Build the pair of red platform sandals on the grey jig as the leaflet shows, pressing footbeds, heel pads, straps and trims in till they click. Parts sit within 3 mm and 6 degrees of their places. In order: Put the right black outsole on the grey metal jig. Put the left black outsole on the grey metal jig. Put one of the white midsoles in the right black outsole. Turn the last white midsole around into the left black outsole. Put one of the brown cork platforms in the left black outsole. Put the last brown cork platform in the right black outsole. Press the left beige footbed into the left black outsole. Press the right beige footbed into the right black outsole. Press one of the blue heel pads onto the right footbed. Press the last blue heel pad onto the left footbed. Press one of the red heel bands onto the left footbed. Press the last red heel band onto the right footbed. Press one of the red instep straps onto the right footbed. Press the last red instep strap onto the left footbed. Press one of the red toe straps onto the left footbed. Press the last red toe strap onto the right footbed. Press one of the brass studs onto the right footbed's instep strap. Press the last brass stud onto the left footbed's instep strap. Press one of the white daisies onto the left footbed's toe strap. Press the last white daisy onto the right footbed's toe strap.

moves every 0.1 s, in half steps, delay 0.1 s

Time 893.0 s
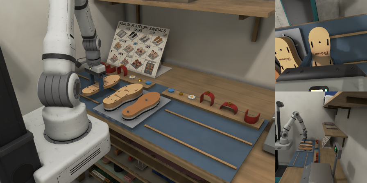C528 R449640522499600501429499570060e442502474

R587488434
R587494432
R587498432
R587500432
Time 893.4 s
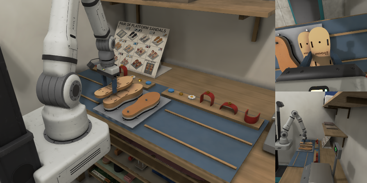C528 R466637508499600501429499570060e450498464

R587502432
R587504434
R585510436
R578516441
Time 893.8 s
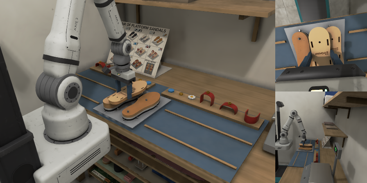C528 R484638493499600501428499570060e459497457

R557516456498502498500
R537512471
R518508487
hold
